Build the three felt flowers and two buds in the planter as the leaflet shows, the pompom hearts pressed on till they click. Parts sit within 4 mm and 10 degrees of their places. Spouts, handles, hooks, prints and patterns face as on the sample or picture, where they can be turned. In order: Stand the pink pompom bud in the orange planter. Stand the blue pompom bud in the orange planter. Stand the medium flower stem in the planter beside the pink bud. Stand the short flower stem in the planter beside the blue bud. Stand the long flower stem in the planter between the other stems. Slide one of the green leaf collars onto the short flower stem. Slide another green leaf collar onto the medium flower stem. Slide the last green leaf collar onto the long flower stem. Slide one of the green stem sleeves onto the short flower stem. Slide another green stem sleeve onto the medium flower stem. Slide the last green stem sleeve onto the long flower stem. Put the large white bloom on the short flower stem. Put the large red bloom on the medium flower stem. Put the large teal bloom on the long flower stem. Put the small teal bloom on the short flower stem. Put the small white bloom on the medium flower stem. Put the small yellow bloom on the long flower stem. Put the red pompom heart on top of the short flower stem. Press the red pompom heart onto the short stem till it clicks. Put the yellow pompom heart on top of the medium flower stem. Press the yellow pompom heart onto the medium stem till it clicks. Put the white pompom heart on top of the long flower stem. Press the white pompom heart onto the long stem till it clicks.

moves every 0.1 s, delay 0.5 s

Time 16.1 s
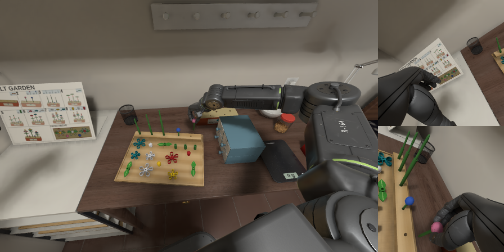C546 R511610377500600500437500577015t513524604i520552605m505552605r492534549l483531547e588550319 L385558296500600500535500406081t513510603i518411604m503410605r489410602l476412586e375533203 E479546

R528503531
R519507521
R511509512
R505508505500501499500
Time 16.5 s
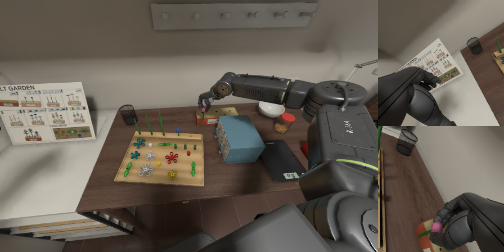C546 R522607391500600500440500580015t513524604i520552605m505552605r492534549l483531547e587549319 L385558296500600500535500406081t513510603i518411604m503410605r489410602l476412586e375533202 E479546

hold
hold
hold
hold
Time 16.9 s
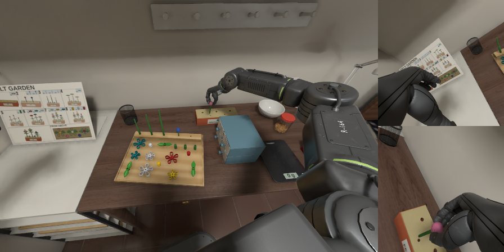C546 R531608401500600500442500581015t513524604i520552605m505552605r492534549l483531547e585552320 L385558296500600500535500406081t513510603i518411604m503410605r489410602l476412586e375533202 E479546

R501501498
R501502497
R501504496
R501505497
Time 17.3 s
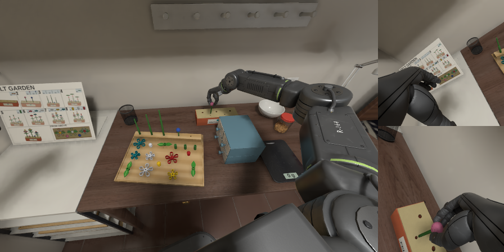C546 R532610402500600500442500582015t513524604i520552605m505552605r492534549l483531547e584552321 L385558296500600500535500406081t513510603i518411604m503410605r489410602l476412586e375533202 E479546

R501505499
R500505500
R500504501
R500503500
R500502500
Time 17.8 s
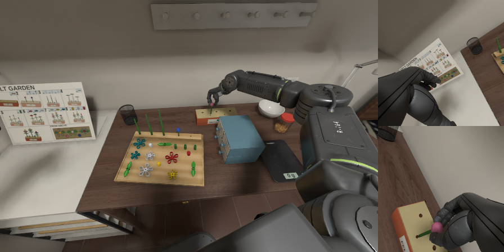C546 R532611401500600500442500582015t513524604i520552605m505552605r492534549l483531547e585553321 L385558296500600500535500406081t513510603i518411604m503410605r489410602l476412586e375533202 E479546

R500502499
hold
hold
hold
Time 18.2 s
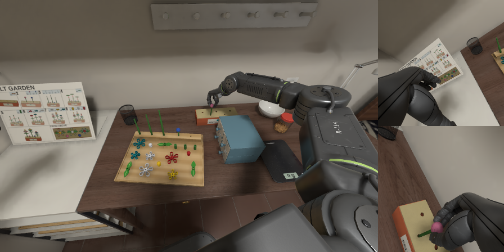C546 R532613401500600500442500582015t513524604i520552605m505552605r492534549l483531547e584553321 L385558296500600500535500406081t513510603i518411604m503410605r489410602l476412586e375533202 E479546

hold
R501506499
R501512499
R501517499
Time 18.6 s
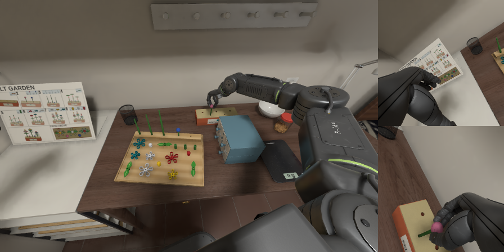C546 R532613402500600500442500582015t513524604i520552605m505552605r492534549l483531547e584554321 L385558296500600500535500406081t513510603i518411604m503410605r489410602l476412586e375533202 E479546

R500517499
R500515499
R500511498
R500506499
hold
